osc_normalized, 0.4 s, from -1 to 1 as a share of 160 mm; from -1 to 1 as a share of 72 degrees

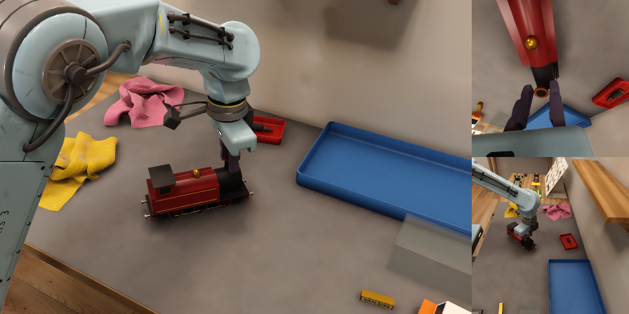R 577 -84 101, 0 -1 -100, 63 78 -1, 28. Base. Camera 56 -373 563, 70 36 -62, 47 -88 2

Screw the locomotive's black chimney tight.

[-0.068, 0.013, 0.000, 0.006, 0.004, 0.659, 0.23, 0.000, 0.000, 0.000]
